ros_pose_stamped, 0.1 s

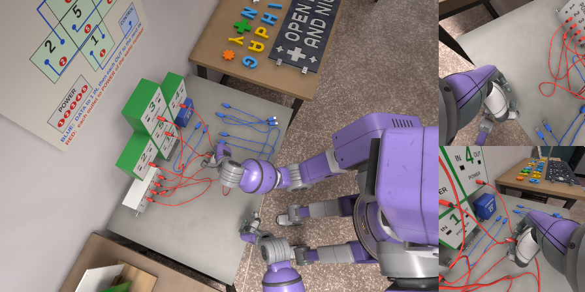R 499 -293 136, 49 -7 -87, -38 -91 -14, 0, tips 18 37 106, 18 59 108, 7 45 62, -10 43 56. L 368 -70 90, -14 -80 -58, -56 -41 72, 12, tips 17 -28 107, 17 -66 108, 6 -44 74, -10 -40 66. Base. Camera 479 26 1094, -2 -36 -93, -100 8 -1
right_pose: {position: {x: 0.4993, y: -0.2930, z: 0.1361}, orientation: {x: -0.945, y: 0.208, z: -0.254, w: 0.017}}
right_gripper: {position: 0.0005}
right_thumb: {thumb_x: 0.0182, thumb_y: 0.0369, thumb_z: 0.1056}
right_index: {index_x: 0.0182, index_y: 0.0594, index_z: 0.1075}
right_middle: {middle_x: 0.0066, middle_y: 0.0454, middle_z: 0.0625}
right_ring: {ring_x: -0.0100, ring_y: 0.0427, ring_z: 0.0556}
left_pose: {position: {x: 0.3678, y: -0.0698, z: 0.0904}, orientation: {x: 0.837, y: -0.295, z: 0.075, w: 0.454}}
left_gripper: {position: 0.0121}
left_thumb: {thumb_x: 0.0174, thumb_y: -0.0279, thumb_z: 0.1067}
left_index: {index_x: 0.0173, index_y: -0.0662, index_z: 0.1079}
left_middle: {middle_x: 0.0063, middle_y: -0.0437, middle_z: 0.0741}
left_ring: {ring_x: -0.0099, ring_y: -0.0402, ring_z: 0.0662}
base: {forward: 0.0000, left: 0.0000, turn_left: 0.000}

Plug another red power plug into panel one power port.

right_pose: {position: {x: 0.5149, y: -0.3103, z: 0.1104}, orientation: {x: -0.941, y: 0.229, z: -0.247, w: 0.028}}
right_gripper: {position: 0.0000}
right_thumb: {thumb_x: 0.0182, thumb_y: 0.0444, thumb_z: 0.1016}
right_index: {index_x: 0.0192, index_y: 0.0529, index_z: 0.1041}
right_middle: {middle_x: 0.0067, middle_y: 0.0455, middle_z: 0.0624}
right_ring: {ring_x: -0.0100, ring_y: 0.0428, ring_z: 0.0555}
left_pose: {position: {x: 0.3699, y: -0.0705, z: 0.0913}, orientation: {x: 0.837, y: -0.296, z: 0.075, w: 0.454}}
left_gripper: {position: 0.0122}
left_thumb: {thumb_x: 0.0173, thumb_y: -0.0269, thumb_z: 0.1067}
left_index: {index_x: 0.0175, index_y: -0.0664, index_z: 0.1081}
left_middle: {middle_x: 0.0063, middle_y: -0.0438, middle_z: 0.0743}
left_ring: {ring_x: -0.0099, ring_y: -0.0402, ring_z: 0.0656}
base: {forward: 0.0002, left: -0.0001, turn_left: 0.000}
